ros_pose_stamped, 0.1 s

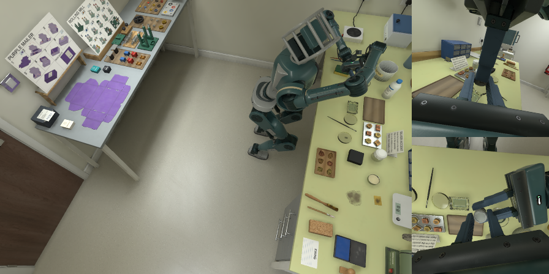R 400 84 1002, 1 -1 -100, -29 96 -1, 28. L 401 85 975, 43 -90 -6, -90 -43 0, 24. Base. Camera -57 -1132 2184, -22 42 -88, 94 32 -8
right_pose: {position: {x: 0.4000, y: 0.0843, z: 1.0025}, orientation: {x: -0.147, y: 0.989, z: -0.004, w: 0.004}}
right_gripper: {position: 0.0280}
left_pose: {position: {x: 0.4011, y: 0.0854, z: 0.9753}, orientation: {x: 0.615, y: -0.389, z: 0.580, w: 0.366}}
left_gripper: {position: 0.0244}
base: {forward: 0.0000, left: 0.0000, turn_left: 0.000}

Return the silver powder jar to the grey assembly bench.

right_pose: {position: {x: 0.3997, y: 0.0848, z: 1.0025}, orientation: {x: -0.146, y: 0.989, z: -0.003, w: 0.005}}
right_gripper: {position: 0.0000}
left_pose: {position: {x: 0.4010, y: 0.0853, z: 0.9752}, orientation: {x: 0.615, y: -0.389, z: 0.580, w: 0.366}}
left_gripper: {position: 0.0001}
base: {forward: 0.0001, left: 0.0002, turn_left: 0.000}
